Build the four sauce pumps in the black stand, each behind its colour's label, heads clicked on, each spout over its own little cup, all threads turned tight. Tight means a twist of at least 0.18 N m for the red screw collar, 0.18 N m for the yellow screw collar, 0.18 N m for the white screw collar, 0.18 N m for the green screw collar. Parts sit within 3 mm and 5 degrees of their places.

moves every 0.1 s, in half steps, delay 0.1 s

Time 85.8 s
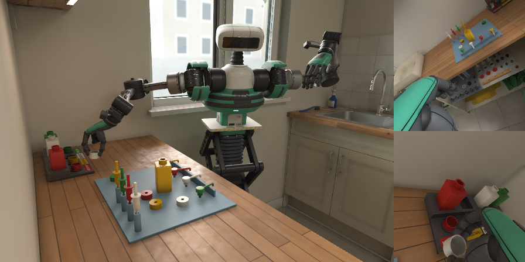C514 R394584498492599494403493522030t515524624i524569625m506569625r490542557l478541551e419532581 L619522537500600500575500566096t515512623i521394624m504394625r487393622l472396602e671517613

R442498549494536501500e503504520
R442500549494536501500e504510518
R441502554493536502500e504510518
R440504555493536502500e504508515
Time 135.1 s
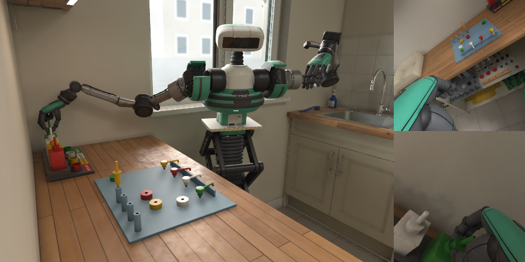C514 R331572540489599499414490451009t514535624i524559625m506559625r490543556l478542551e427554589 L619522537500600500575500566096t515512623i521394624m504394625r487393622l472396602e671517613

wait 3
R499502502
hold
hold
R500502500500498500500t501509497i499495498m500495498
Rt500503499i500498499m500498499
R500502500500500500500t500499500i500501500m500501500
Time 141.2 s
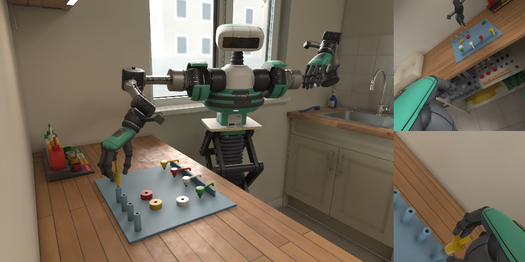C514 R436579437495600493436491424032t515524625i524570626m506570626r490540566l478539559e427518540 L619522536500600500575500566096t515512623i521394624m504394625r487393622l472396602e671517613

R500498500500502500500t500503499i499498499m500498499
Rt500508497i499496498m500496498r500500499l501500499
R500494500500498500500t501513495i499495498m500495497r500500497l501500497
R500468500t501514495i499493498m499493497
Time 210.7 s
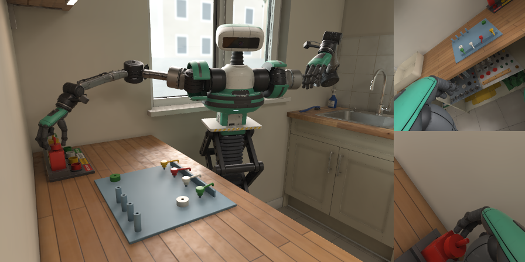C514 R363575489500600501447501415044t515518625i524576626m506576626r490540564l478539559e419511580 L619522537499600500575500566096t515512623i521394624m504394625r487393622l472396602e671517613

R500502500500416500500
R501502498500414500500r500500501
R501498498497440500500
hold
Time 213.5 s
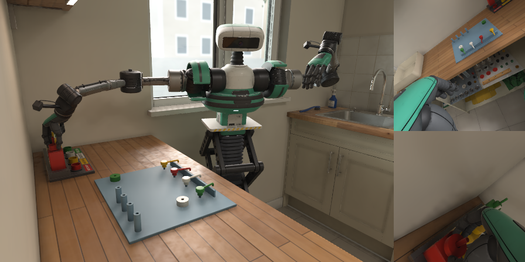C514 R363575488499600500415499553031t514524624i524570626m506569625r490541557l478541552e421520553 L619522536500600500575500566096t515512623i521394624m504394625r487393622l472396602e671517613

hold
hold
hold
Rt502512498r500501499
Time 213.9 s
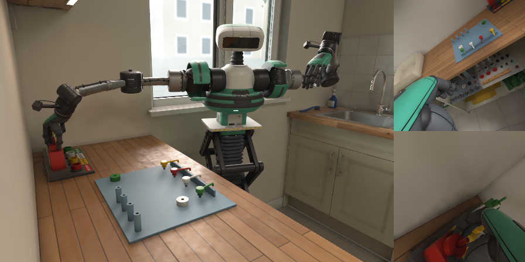C514 R363575488500600500416500554031t515524624i524570626m506569625r490542556l478542551e422521552 L619522537500600500575500566096t515512623i521394624m504394625r487393622l472396602e671517613

Rt501506499i500497499m500497499
R502500501500498500500t500499500i500501500m500501500r500499500
R502500501500500500500r500499501
R500498500500496500500t500499500i500502500m500502500
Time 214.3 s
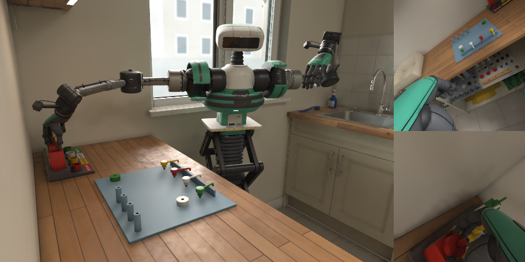C514 R363575489500600500415500553033t515522624i524571626m506570625r490542556l478542551e422521552 L619522537500600500575500566096t515512623i521394624m504394625r487393622l472396602e671517613

R500498497500460500500t500498500i500502500m500502500
R498496499500420500500t500497500i500503500m500503500
R499496504500400500500t500496500i500504500m500504500r500499504l500499501e487444592
R502498504500396500500l501498505
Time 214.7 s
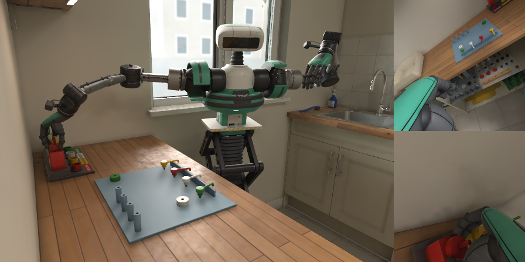C514 R363575488500600500401500517038t515520624i524574626m506573625r490542557l478542551e420515561 L619522536500600500575500566096t515512623i521394624m504394625r487393622l472396602e671517613

R502500501500396500500l500499504
R500498500500398500500r500499505l500499503
R499498502498408499500l501498503
R496498502498418499500r500500504
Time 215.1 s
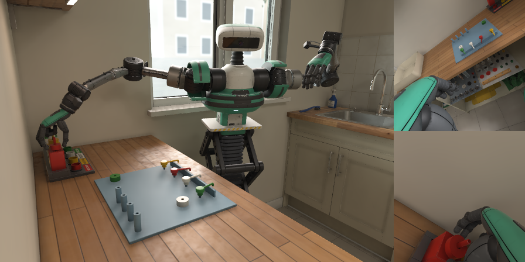C514 R363575488500600501417500445043t514518624i524576626m506575625r490540563l478540556e419508576 L619522537499600500575500566096t515512623i521394624m504394625r487393622l472396602e671517613

R496498502500424500500l501499502
R499500502500424500500l500500501
R500502500498424499500r500500501
R500502500498420499500l500501501
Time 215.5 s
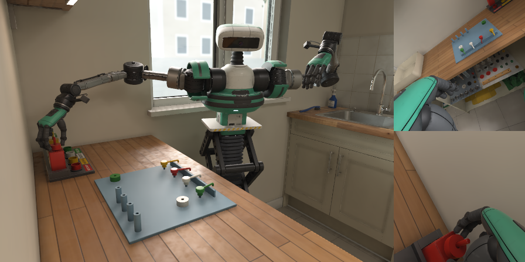C514 R363575489500600501460501408043t515518624i524576626m506575625r490540565l479538558e419512579 L619522537499600500575500566096t515512623i521394624m504394625r487393622l472396602e671517613

R500500500500414500500
R500498500500426500500l500501501
R501498498500458500500
hold
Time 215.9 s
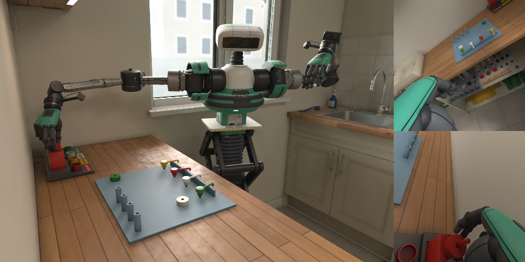C514 R363574488500600500514500401043t515518624i524576626m506576625r490540566l479539559e418520568 L619522536500600500575500566096t515512623i521394624m504394625r487393622l472396602e671517613

hold
hold
hold
R500500500500498500500t500501500i499497500m500498500
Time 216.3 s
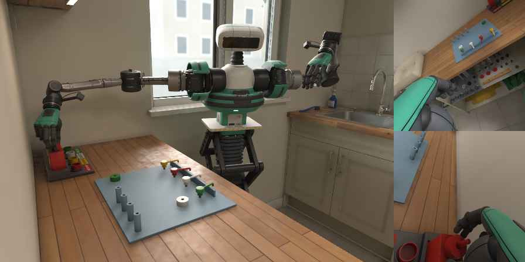C514 R363574488500600500517500401043t515518624i524576626m506576625r490540566l479539559e419521565 L619522537500600500575500566096t515512623i521394624m504394625r487393622l472396602e671517613

Rt500507500i499494500m500493500
R500500500500502500500t500510500i500494500m500495500
R500500500500506500500t500504500i500494500m500495500
R500500500500518500500t500499500m500499500
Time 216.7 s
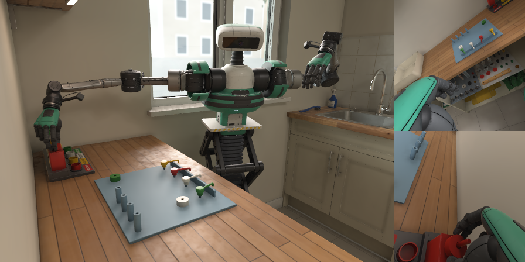C514 R363575488500600500516500401033t514523625i524571626m506571625r490540566l479539559e419521565 L619522536500600500575500566096t515512623i521394624m504394625r487393622l472396602e671517613

R500500500500532500500t502512497i499493498m500493498r500500499l500500499
R499500502500554500500t503528492i498488496m499488495r500500497l500500497
R499498502499572502500t504529491i498488496m499487495
R500498500499580502500t503526492m499488496r500500497l501500497e505462548
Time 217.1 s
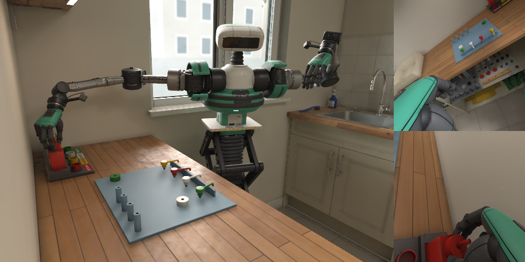C514 R363575488500600501485501401030t515524624i524569625m506569625r491540564l479539558e418519573 L619522536500600500575500566096t515512623i521394624m504394625r487393622l472396602e671517613

R501498498497580500500t503528490i498486496m500486495r500500497l501501498
R500498497497578500500t504532488i498483495m500485494l501501498
R501498498498580499500t504533487i498482495m500483493r499500497l500500498
R501500498498584499500l500500498
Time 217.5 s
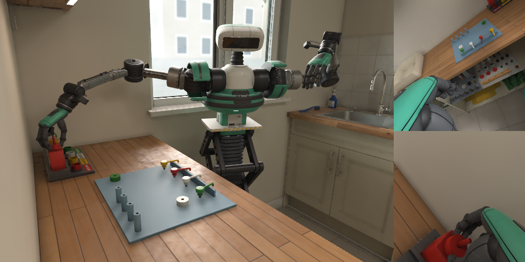C514 R363575489500600500433500426029t515525624i524569625m506569625r491540561l479540555e419509580 L619522537500600500575500566096t515512623i521394624m504394625r487393622l472396602e671517613

R500500497500588500500r500501497l500500498
R500500497500586500500l500501498e497516456
R498500499500580500500
R499500502500574500500t504532488r499501498l500501499
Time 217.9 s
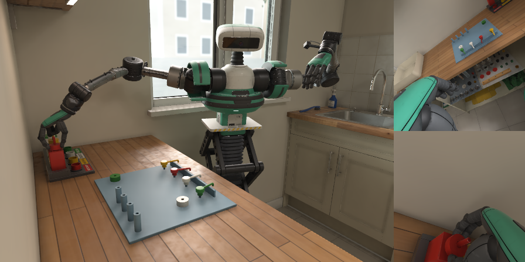C514 R363575488500600499402500479029t515525624i524569625m506569625r490541558l479541552e420507573 L619522537500600500575500566096t515512623i521394624m504394625r487393622l472396602e671517613

R500500503500572500500
R499500502501572498500t505531489i498484495m500484494r500501499l500501499
R499500502501572498500t507529490i498485495m500485494r500502499
R500502503503554500500t510527491i497487496
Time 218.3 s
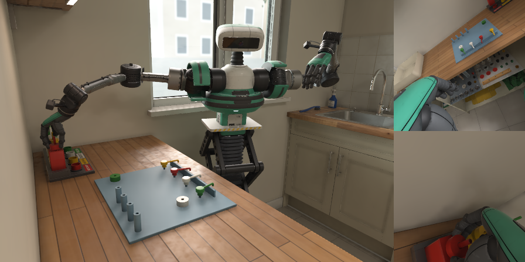C514 R363575488500600499405500532028t508525623i525567625m507570625r490542556l478542551e420514561 L619522537500600500575500566096t515512623i521394624m504394625r487393622l472396602e671517613

Rt514525493i497489497m498485495
R503500502500506500500t516524493i497490497m498486495
Rt517524493
Rt517523493i497490497m499487495
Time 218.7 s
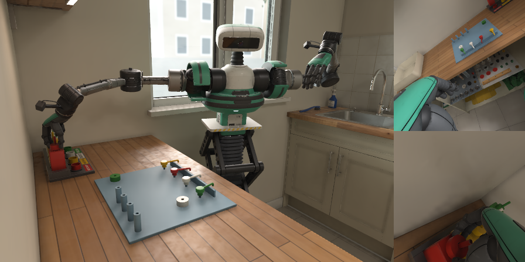C514 R363575488500600499412500547029t507525623i525567625m507570625r490543556l478542551e421519555 L619522536500600500575500566096t515512623i521394624m504394625r487393622l472396602e671517613

Rt515523493
Rt507511498i499495499m499494498
Rt498500500i500499500m500501500
Rt499499500i500501500
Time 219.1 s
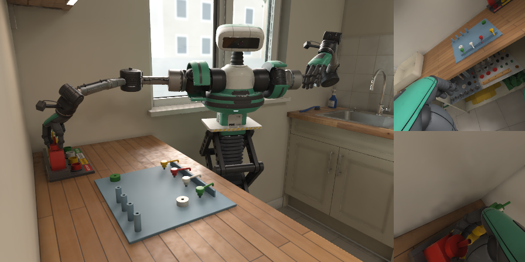C514 R363575488500600500411500547030t509524623i525568625m506570625r490543556l478542551e421519555 L619522536500600500575500566096t515512623i521394624m504394625r487393622l472396602e671517613

R500500500500504500500t499499500i500501500m500502500
Rt501499500i500502500m500502500
R500498500500498500500t501497500i500503500m500504500
R500488500t504493500i500506500m500505500r500499502l500499501
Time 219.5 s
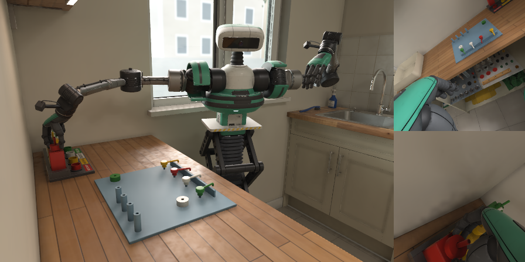C514 R363575488500600500412500548034t507522624i525570625m507573625r490543556l478542551e421519554 L619522536500600500575500566096t515512623i521394624m504394625r487393622l472396602e671517613

R502472501500500500500t506495500i499505500m500502500r500498506l501498505
R502454501500502500500t505498501r500498504l500498504
R500440500t504501501r500497504l501498506
R500452500r500498504
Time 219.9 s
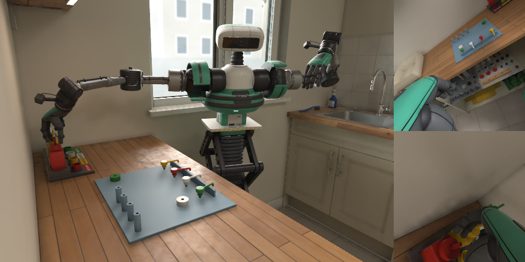C514 R363568488500600500412500547044t513517624i524576625m507576625r490541561l478540555e421518555 L619522537500600500575500566096t515512623i521394624m504394625r487393622l472396602e671517613

R500478500l501500504
Rt501500500l500500502
Rr500501502
R500500500
R500488500
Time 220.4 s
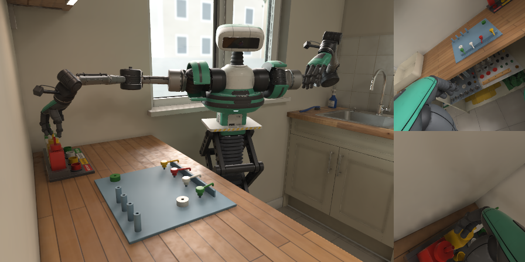C514 R363563488500600500412500548043t515518625i524576625m507575625r490539565l479539559e421518555 L619522536500600500575500566096t515512623i521394624m504394625r487393622l472396602e671517613

R500468500
R502468501
hold
hold
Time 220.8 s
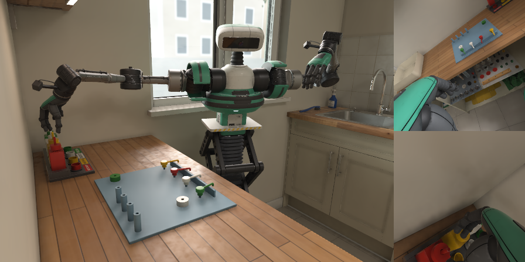C514 R363558488500600499412500548043t515518625i524576625m507575625r490540566l479539560e421518554 L619522537500600500575500566096t515512623i521394624m504394625r487393622l472396602e671517613

hold
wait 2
R500498500
hold
hold
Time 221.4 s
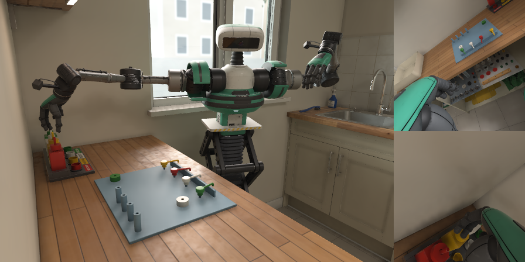C514 R363558488500600500412500548043t515518625i524576625m507575625r490540566l479539560e421518554 L619522537500600500575500566096t515512623i521394624m504394625r487393622l472396602e671517613

Re501506496
R500500500e501508496
R500500500e501512496 Le500498500
hold
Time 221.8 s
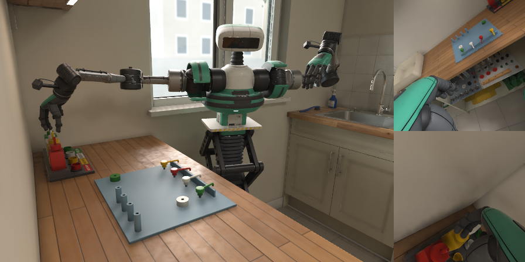C514 R363558489500600500412500548043t515518625i524576625m507575625r490540566l479539560e421518554 L619522536500600500575500566096t515512623i521394624m504394625r487393622l472396602e671517613

hold
hold
hold
hold
R520486483500496500500t500497500i500503500m500503500
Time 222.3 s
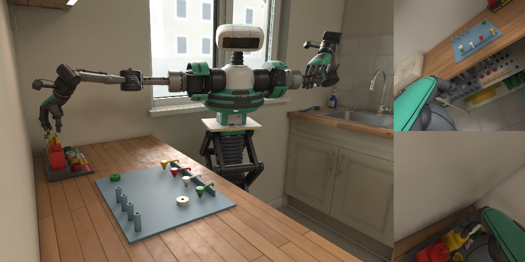C514 R363558488500600500412500548043t515518625i524576625m507575625r490540566l479539560e421520554 L619522536500600500575500566096t515512623i521394624m504394625r487393622l472396602e671517613

R543476465500492500500
R563484447500482500500
R576500437501472498500
R580510435501466498500
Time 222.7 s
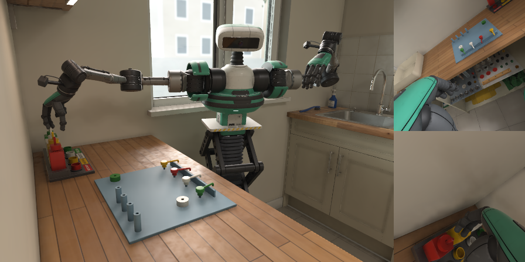C514 R371555482499600500409500541048t515515625i524578625m507578625r490540566l479539560e422520552 L619522537500600500575500566096t515512623i521394624m504394625r487393622l472396602e671517613

R578516438500464500500
R577518442500464500500
R575520445498464499500
R573520447500464497500
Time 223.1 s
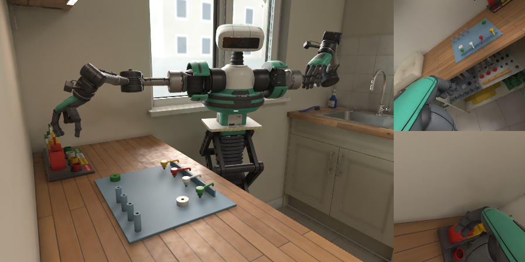C514 R388558468499600500401499516048t515515625i524579625m507578625r490540566l479539560e423521549 L619522536500600500575500566096t515512623i521394624m504394625r487393622l472396602e671517613

R572522449501464498500
R571522450500464500500
R570522452500464500500
R569524456498464499500e505500484
